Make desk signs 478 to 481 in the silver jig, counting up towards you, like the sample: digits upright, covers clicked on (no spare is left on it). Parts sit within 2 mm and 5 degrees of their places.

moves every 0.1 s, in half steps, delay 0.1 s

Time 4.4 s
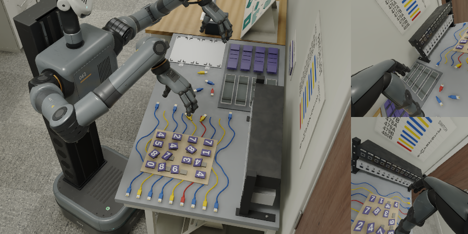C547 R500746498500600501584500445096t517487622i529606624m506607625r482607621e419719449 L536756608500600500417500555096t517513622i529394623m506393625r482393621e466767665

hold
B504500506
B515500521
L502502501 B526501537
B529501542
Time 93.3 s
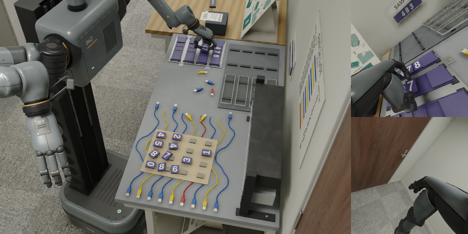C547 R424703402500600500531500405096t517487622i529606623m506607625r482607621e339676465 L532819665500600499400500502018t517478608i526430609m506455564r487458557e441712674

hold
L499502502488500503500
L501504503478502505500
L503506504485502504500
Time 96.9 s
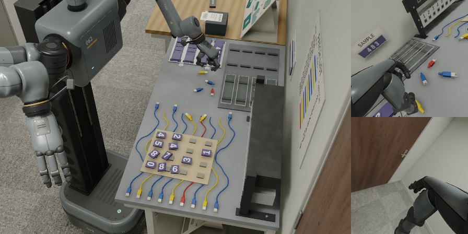C547 R424703402500600500531500405096t517487622i529606623m506607625r482607621e339676465 L532810614495600492409499541023t517481608i526427609m506457575r487460567e458705672

Re500500500 L490498376501526498500e559526479
L486498374501528498500e553540476
L483498375501528498500e548554474
L481498376501526498500e546564468
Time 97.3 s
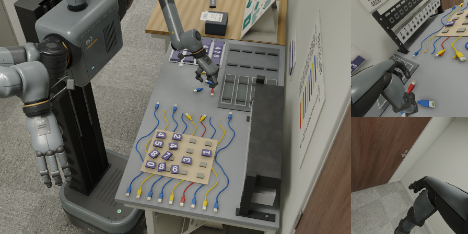C547 R424703402500600500531500405096t517487622i529606623m506607625r482607621e339676465 L528810583496600495421499561023t517481608i526427609m506457575r487460567e473714666

L477500374500526500500e546566462
L475498374501528498500
L475498375501528498500
L471500378501526498500
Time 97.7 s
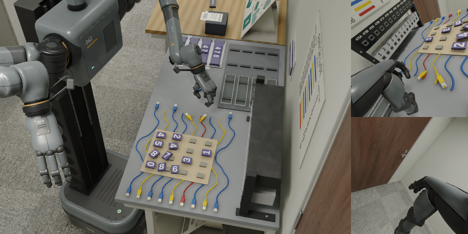C547 R424703402500600500531500405096t517487622i529606623m506607625r482607621e339676465 L523810556496600497435499576023t517481608i526427609m506457575r487460567e483730656

L468498379501526498500
L466498380499526497500
L463498381499526497500
L461498380499526497500e541540409
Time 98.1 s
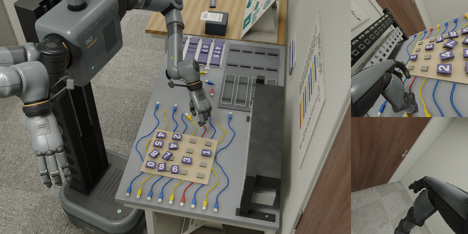C547 R424703402500600500531500405096t517487622i529606623m506607625r482607621e339676465 L515810529497600499452500588023t517481608i526427609m506457575r487460567e492743638

L460498382499526497500
L458498383501528498500
L453500388500526500500
L454500390498524499500
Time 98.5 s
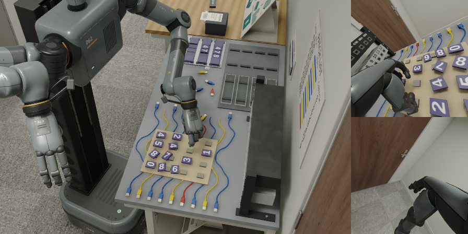C547 R424703402500600500531500405096t517487622i529606623m506607625r482607621e339676465 L507810506498600500469500595023t517481608i526427609m506457575r487460567e499748622

L457504403499524497500
L462508416499520497500
L469516435498514499500
L476522451498510499500
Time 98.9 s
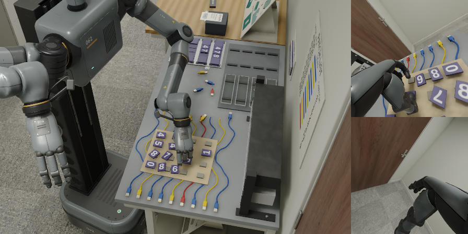C547 R424703402500600500531500405096t517487622i529606623m506607625r482607621e339676465 L497813484500600500487500599023t517481608i526427609m506457575r487460567e500752597

L487526472498506499500
L493524488
L497514496
hold
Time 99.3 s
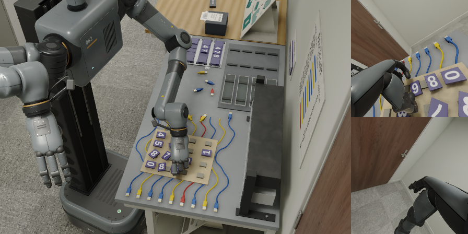C547 R424703402500600500531500405096t517487622i529606623m506607625r482607621e339676465 L495817480500600499489501599023t517481608i526427609m506457575r487460567e498754592

hold
hold
L502502501
L501508503
L498510504500502500500
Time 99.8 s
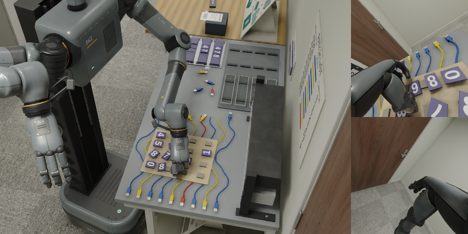C547 R424703402500600500531500405096t517487622i529606623m506607625r482607621e339676465 L496818480500600499489501599023t517481608i526427609m506457575r487460567e498754593

L496510503
L499510502
L499512502499500502500e503500499
L500512500
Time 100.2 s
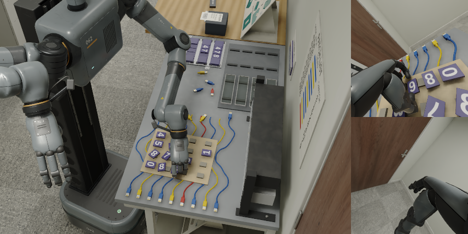C547 R424703402500600500531500405096t517487622i529606623m506607625r482607621e339676465 L495821480500600499490501600023t517481608i526427609m506457575r487460567e498754593

L500510500
L500506500
hold
hold
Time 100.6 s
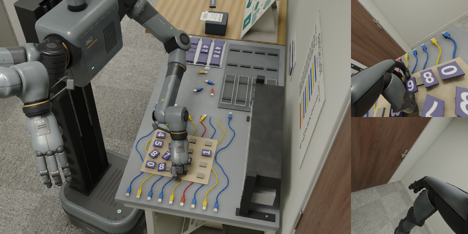C547 R424703402500600500531500405096t517487622i529606623m506607625r482607621e339676465 L495822480499600499490501600023t517481608i526427609m506457575r487460567e498755593

L497500501t500498500i500502500
L498502499501500498500t500495500i499505500
Li500505500
L500500500t500500499i500501499
Lt501498499i500502499m500500499r500500499
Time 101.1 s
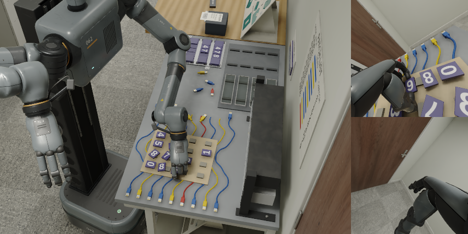C547 R424703402500600500531500405096t517487622i529606623m506607625r482607621e339676465 L495822480500600499490501600019t517479608i526429609m506457575r487460567e497755592

L502496501t501495499i500505498m500500497r500500497
L501480503t501494499
L505464509500496500500t500494499i499506498m500500497r500500497
L516456532500490500500t501493498m500500497r500500497
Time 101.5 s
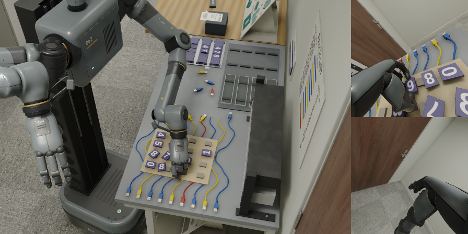C547 R424703402500600500531500405096t517487622i529606623m506607625r482607621e339676465 L496818481500600499489501599018t517478608i526430609m506456571r487460563e499754594

L527456559500486500500t501493498m500500497r500500497
L541466588502478501500i500506498m500500497r500500497
L549476607502472501500m500500497r500500497e498482603
L549488618500472500500e488478609
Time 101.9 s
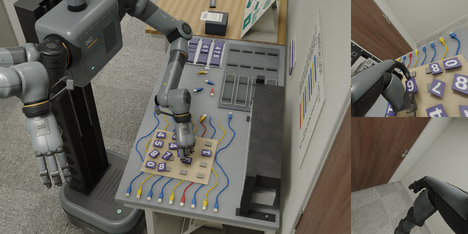C547 R424703402500600500531500405096t517487622i529606623m506607625r482607621e339676465 L504810499500600500473501596018t517478608i526430609m506456567r487460559e500751612

L549494622500472500500m500500497r500499498
L547498621502470501500
L544500622502470501500
L540502622500470500500m500499499r500499499
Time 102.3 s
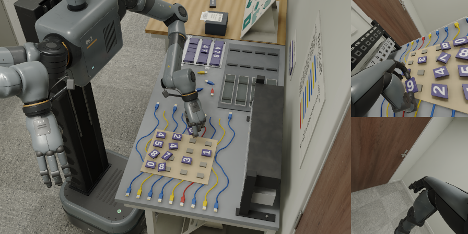C547 R424703402500600500531500405096t517487622i529606623m506607625r482607621e339676465 L514809526500600499452500588018t517478608i526430609m506456565r487459558e493745636

L539502624500470500500
L535502627502472501500e461438583
L534502626502472501500e461432574
L531500627500470500500e455428567
